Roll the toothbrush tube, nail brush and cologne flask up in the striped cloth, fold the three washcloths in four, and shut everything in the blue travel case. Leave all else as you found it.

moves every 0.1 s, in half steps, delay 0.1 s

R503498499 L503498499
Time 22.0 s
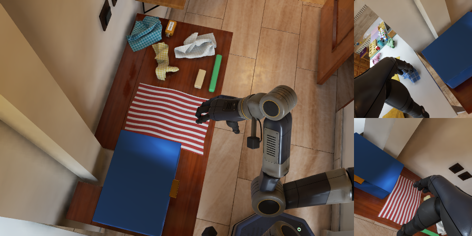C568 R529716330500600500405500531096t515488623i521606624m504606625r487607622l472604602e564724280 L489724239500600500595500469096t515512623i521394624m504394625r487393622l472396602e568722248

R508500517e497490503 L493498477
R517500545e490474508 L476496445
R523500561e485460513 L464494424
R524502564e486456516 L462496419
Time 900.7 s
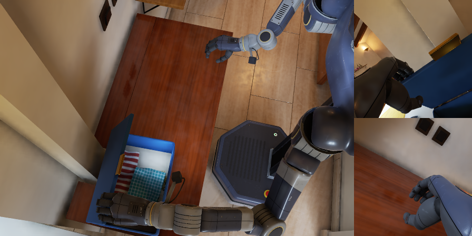C568 R538784432457590493412460527035t515522624i521571625m504572625r487572622l472574609e624718489 L455727274443582510580558485041t515481624i521426625m504426625r488425622l472423610e566744262

L545524492503500512500e549544527
L544526491503500512500
L544528491501500512500
L541530492500500509500
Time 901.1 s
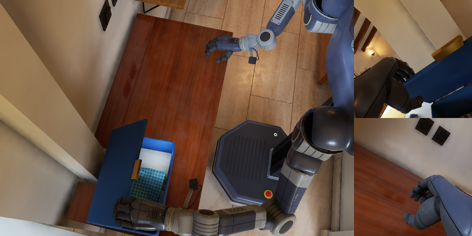C568 R538784432457590493412460527035t515522624i521571625m504572625r487572622l472574609e623718489 L464733272435575512574566487041t515481624i521426625m504426625r488425622l472423610e578754268

L539532491501500507500
L539534491503500508500
L536534492501500507500
L534534493500500504500
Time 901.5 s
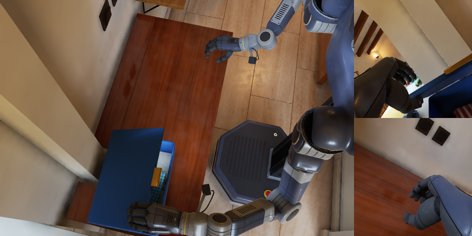C568 R538784432457590493412460527035t515522624i521571625m504572625r487572622l472574609e623718489 L473740270430571513570571488041t515482624i521426625m504426625r488425622l472423610e587763278

L529534494e512522547
L525530494t500499501e501518547
L516518499
hold
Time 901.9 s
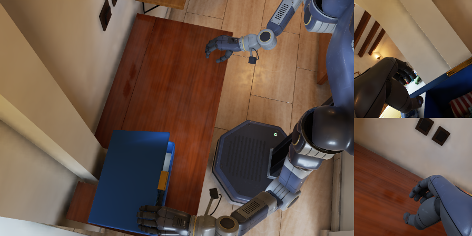C568 R538784432457590493412460527035t515522624i521571625m504572625r487572622l472574609e623718489 L478747269429570513569572488041t515482624i521426625m504426625r488425622l472423610e590768288

L503500499t500498500
hold
L502498501
L505500513502500505500
L508502526503500512500
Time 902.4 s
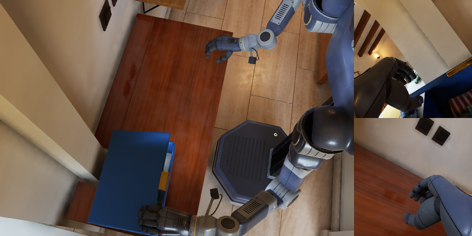C568 R538784432457590493412460527035t515522624i521571625m504572625r487572622l472574609e623718489 L479747270429570513568572488041t515481625i521426625m504426625r488425622l472423610e590768290

L510504531502500514500e502516558
L513504534501500513500
L513506539502502514500t501499499
L514506537503500512500
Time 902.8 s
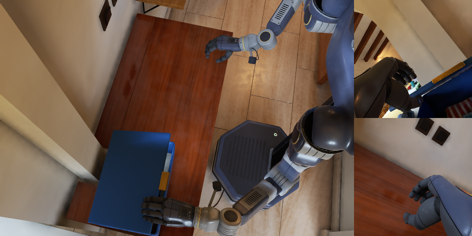C568 R538784432457590493412460527035t515522624i521571625m504572625r487572622l472574609e623718489 L480748277422561514560579489040t515481625i521426625m504426625r488425622l472423610e592771301

L516506538502500510500
L517506536502500510500
L518506532501500507500
L521508531502500505500
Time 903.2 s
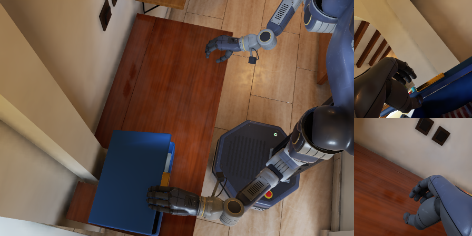C568 R538784432457590493412460527035t515522624i521571625m504572625r487572622l472574609e623718489 L483750285418555515554584490040t515480624i521426625m504426625r488425622l472423610e595772314

L525510527502502505500
L526510521500502504500
L517506510
L507502503t500500501
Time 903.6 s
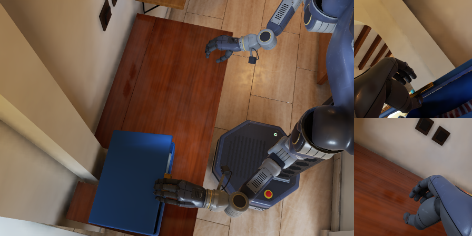C568 R538784432457590493412460527035t515522624i521571625m504572625r487572622l472574609e623718489 L488752291416552515551586491040t515480624i521426625m504426625r488425622l472423610e597772325

hold
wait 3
L502500496
hold
hold
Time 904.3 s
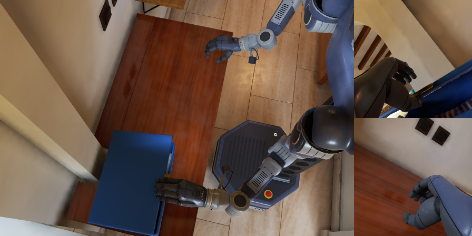C568 R538784432457590493412460527035t515522624i521571625m504572625r487572622l472574609e623718489 L489752291416552516551585490041t515481625i521426625m504426625r488425622l472423610e598771326

L501500498
Lt499499499
hold
L505504498
L512512499501500503500
L513520499t500499500
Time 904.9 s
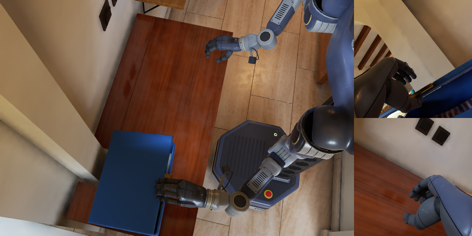C568 R538784432457590493412460527035t515522624i521571625m504572625r487572622l472574609e623718489 L489752291416552516551585490040t515481624i521426625m504426625r488425622l472423610e598771326

L512522499501500503500
L507522499
L505522498
L505522498
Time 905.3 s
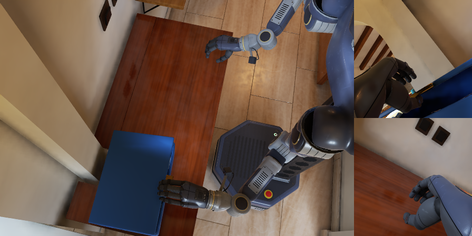C568 R538784432457590493412460527035t515522624i521571625m504572625r487572622l472574609e623718489 L491757291415550516549586491040t514480624i521426625m504426625r488425622l472423610e598771330

L505520498
L503520499t501500500
L503518499
L503516499
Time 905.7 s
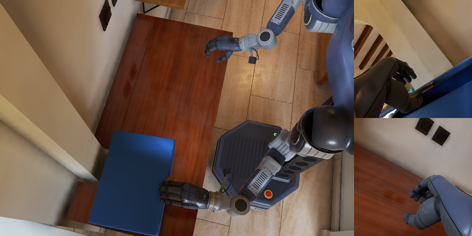C568 R538784432457590493412460527035t515522624i521571625m504572625r487572622l472574609e623718489 L491762291415550516549586491040t515480624i521426625m504426625r488425622l472423610e598770332

L503514499
L503512499
L503512499
L503512499
